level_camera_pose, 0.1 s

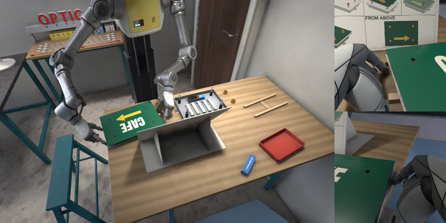R -389 802 612, 52 82 24, 38 3 -93, 62, tips 10 -2 134, 16 105 136, 7 47 78, -10 43 70. L -78 802 757, -51 82 -25, -46 -2 89, 63, tips 10 3 134, 16 -105 136, 7 -47 78, -11 -44 70. Base. Camera 819, -3 71 70, 100 4 0
R403701403552582524538503407062t500500500i500500500m500500500r500500500 L480700439449582475454498589063t500500500i500500500m500500500r500500500 B500500500

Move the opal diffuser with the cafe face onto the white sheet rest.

R401699402552582523537503407071t499493499i501505499m500500502r500500502 L482699440449582475453498588072t499506500i501494499m500500502r500500502
